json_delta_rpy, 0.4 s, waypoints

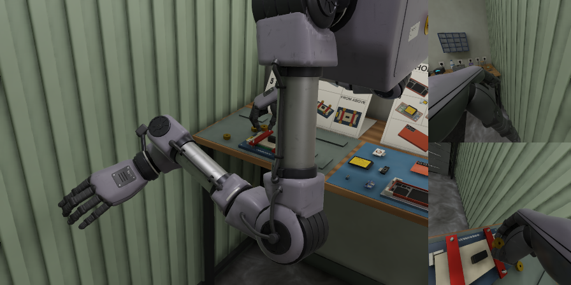R 439 -383 941, 0 0 -100, 77 64 0, 19, tips 15 30 124, 22 64 125, 5 64 125, -12 42 56, -28 40 51. L 414 365 1063, 59 18 -78, -6 -96 -26, 96, tips 15 12 123, 26 -105 124, 5 -106 125, -16 -106 122, -40 -102 103. Base. Camera -290 846 1630, 54 -70 -47, -79 -61 -1

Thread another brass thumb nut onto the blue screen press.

{"right": {"position": {"x": 12.1, "y": 44.7, "z": -11.3}, "rotation": {"roll": 0.2, "pitch": 0.4, "yaw": 4.5}, "grip": 0.04, "thumb": {"thumb_x": 1.3, "thumb_y": 14.6, "thumb_z": -4.2}, "index": {"index_x": -0.9, "index_y": -7.4, "index_z": -2.2}, "middle": {"middle_x": 0.0, "middle_y": -7.1, "middle_z": -2.8}, "ring": {"ring_x": 0.1, "ring_y": 0.0, "ring_z": 0.0}, "little": {"little_x": 0.1, "little_y": 0.4, "little_z": -0.5}}, "left": {"position": {"x": 0.2, "y": -0.2, "z": 0.0}, "rotation": {"roll": -0.1, "pitch": 0.0, "yaw": 0.0}}}
